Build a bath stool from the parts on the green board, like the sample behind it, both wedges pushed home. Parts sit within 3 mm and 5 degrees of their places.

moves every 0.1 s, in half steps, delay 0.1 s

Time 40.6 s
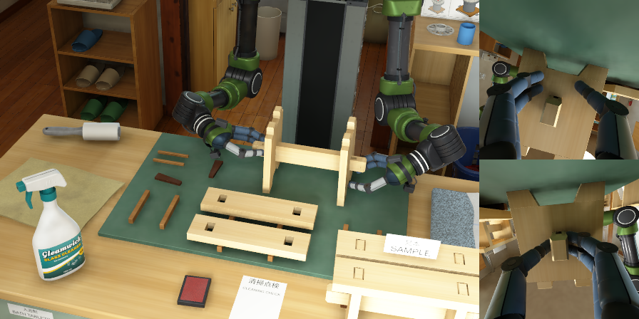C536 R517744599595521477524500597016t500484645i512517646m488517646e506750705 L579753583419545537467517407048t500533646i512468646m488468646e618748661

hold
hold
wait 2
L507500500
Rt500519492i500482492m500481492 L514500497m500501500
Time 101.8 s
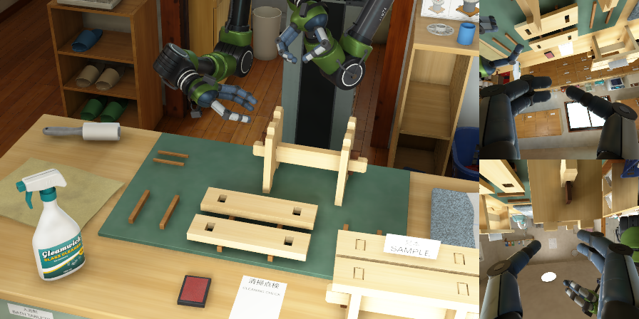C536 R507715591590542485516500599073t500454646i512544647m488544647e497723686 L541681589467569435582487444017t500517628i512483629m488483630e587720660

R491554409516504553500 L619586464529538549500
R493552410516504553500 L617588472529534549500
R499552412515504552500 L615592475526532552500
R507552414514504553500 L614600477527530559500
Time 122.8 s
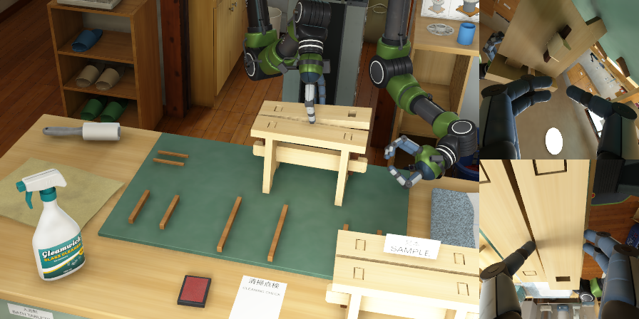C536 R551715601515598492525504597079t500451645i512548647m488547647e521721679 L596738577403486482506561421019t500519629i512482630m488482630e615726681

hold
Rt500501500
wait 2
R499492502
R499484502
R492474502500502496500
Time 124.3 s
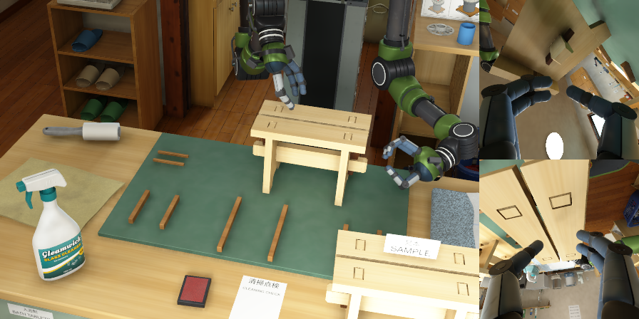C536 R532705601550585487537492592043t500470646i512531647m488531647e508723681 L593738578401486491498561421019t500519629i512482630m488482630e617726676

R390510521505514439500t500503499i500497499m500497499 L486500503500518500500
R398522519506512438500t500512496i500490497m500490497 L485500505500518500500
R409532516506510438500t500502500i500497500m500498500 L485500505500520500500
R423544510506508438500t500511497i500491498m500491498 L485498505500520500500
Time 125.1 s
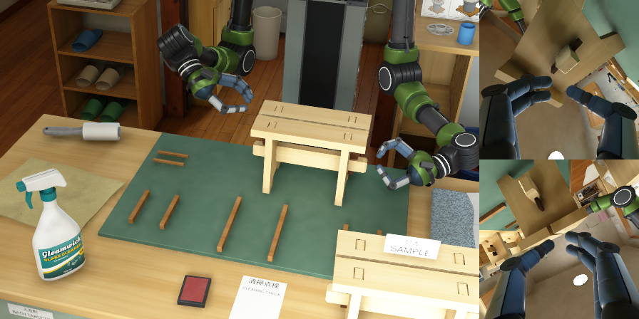C536 R505715604593532483530458586015t500485644i512517645m488517645e500725696 L589738579402486513481561423019t500519629i512482630m488482630e620725666

R499586487509510440500i500503502m500503502 L488500504500516500500
R510584488511510445500 L491498504500514500500
R515576488513510454500 L492498502500512500500
R514560492510508466500 L493498503500508500500
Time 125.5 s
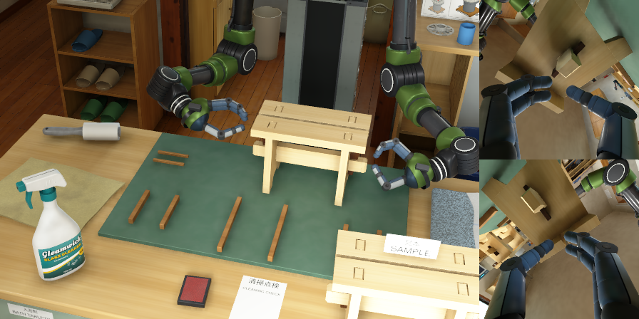C536 R504729602598499479517445582018t500482645i512517647m488517647e502726699 L587738579403486522474561425019t500519629i512482630m488482630e621724663

R512542496508506476500 L496498502498506499500
R510524499
hold
hold
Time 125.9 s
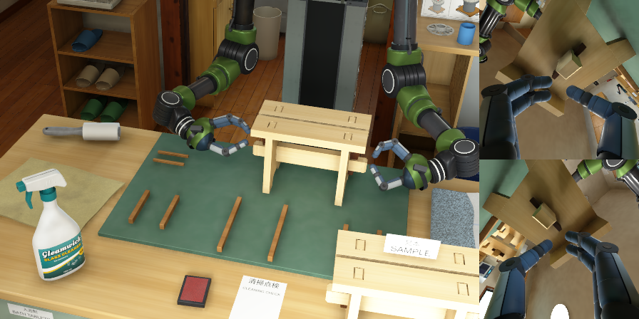C536 R506736600596486476511439579019t500481645i512518647m488517647e502726700 L586738580404486525472561426019t500519629i512482630m488482630e621724661

hold
hold
R499498502
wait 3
R513502499
R525504494
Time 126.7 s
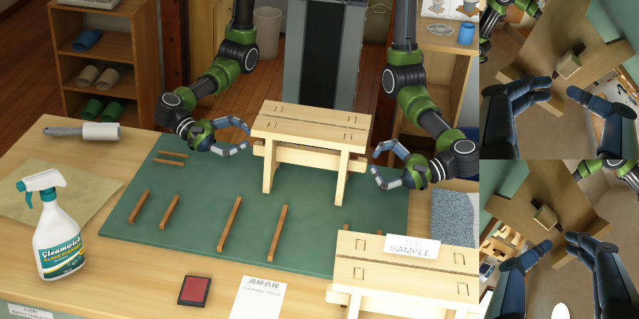C536 R506736600596487476511439578019t500481645i512518647m488517647e502726700 L586738580404486525472561426019t500519629i512482630m488482630e621724661

R543506492
R551504490
R551502490
R543500492
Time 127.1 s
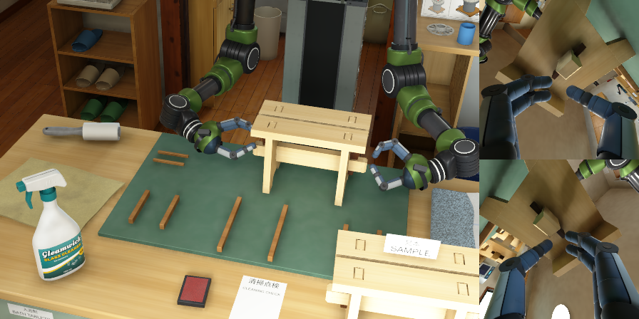C536 R513737599596487476511439578019t500481645i512518647m488518647e504726701 L586738580404486525472561426019t500519629i512482630m488482630e621724661

R528502494
R514506500
R504506500
hold
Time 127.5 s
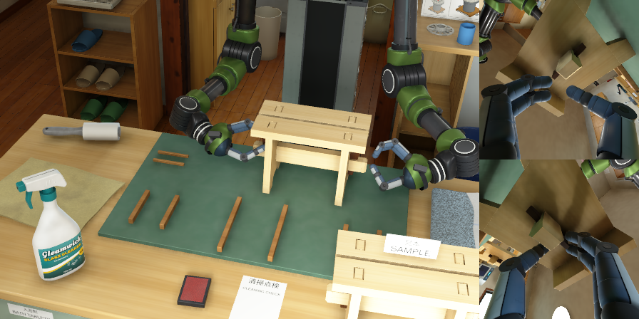C536 R518738597596487476511439578019t500481645i512518647m488518647e505726702 L586738580404486525472561426019t500519629i512482630m488482630e621724661

R495496504
R487492506
R466492512
R450496516
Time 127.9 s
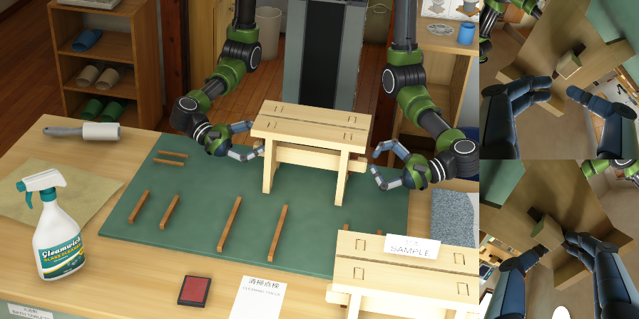C536 R517737598596487476511439578020t500481645i512518647m488518647e505726702 L586738580404486525472561426019t500519629i512482630m488482630e621724661

R444500517
R451502514
R470500510
hold
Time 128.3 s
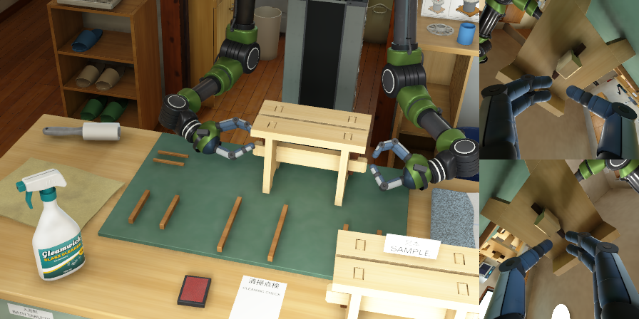C536 R508737600596487475512439578020t500481645i512518647m488518647e503726700 L586738580404486525472561426019t500519629i512482630m488482630e621724661

hold
hold
R491496504t500496500i500505500m500504500 L506496501t500505500i500495500m500496500
R479494508t500487500i500513500m500512500 L510492499t500513500i500487500m500487500
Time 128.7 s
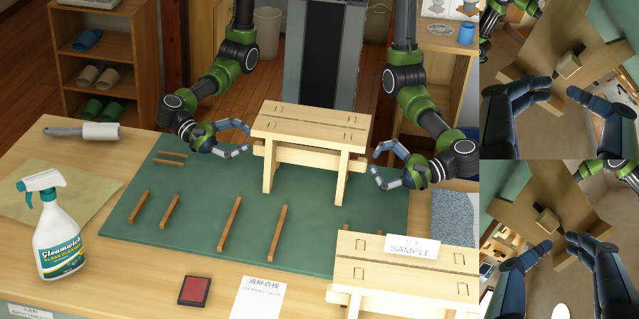C536 R507737600596487476511439578021t500480645i512518647m488519647e503726700 L586738580404486525472561426021t500520629i512481630m488481630e621724661

R459488512t500480500i500520500m500520500 L517484496t500521510i500480510m500480510
R444482517t500479500i500521500m500521500 L519480496t500518514i500481514m500481514
R432478519 L521478497
R431478520 L518480497t500507507i500494506m500494506
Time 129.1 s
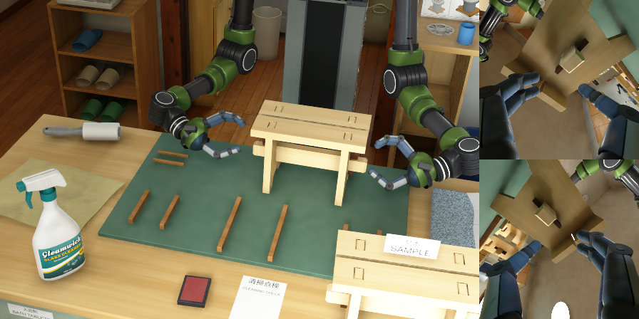C536 R499735602596487475512439578064t500458645i512540647m488540647e500726698 L589735579404486525472561426064t500541641i512459643m488460643e622724660

R443482519 L513484499t500503503
R458486514 L507488500t500502501i500499501
L503492502
R491496504
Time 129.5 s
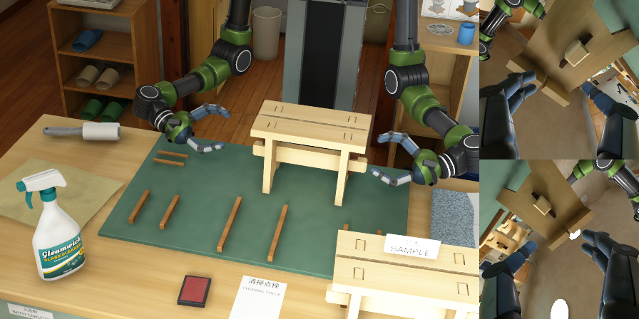C536 R490733605596487475512439578069t500456645i512543647m488543647e497725696 L591733578404486525472561426070t500544644i512457645m488457645e622724659

hold
hold
hold
hold
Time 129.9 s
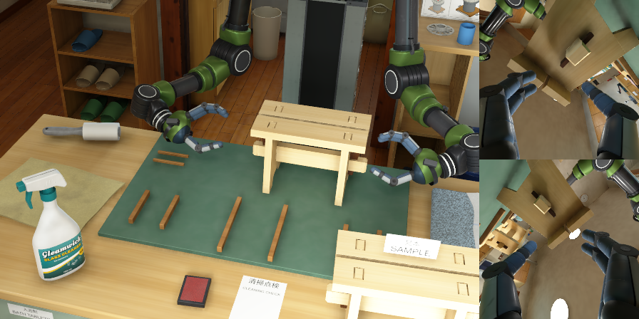C536 R490732605596487476511439578070t500456645i512543647m488543647e497725696 L591733578404486525472561426070t500544644i512457645m488457645e622724659

hold
hold
hold
hold
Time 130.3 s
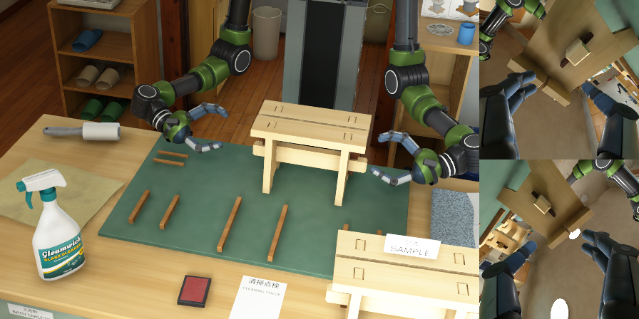C536 R490732605596487476511439578070t500456645i512543647m488543647e497725696 L591733578404486525472561426070t500544644i512457645m488457645e622724659

done
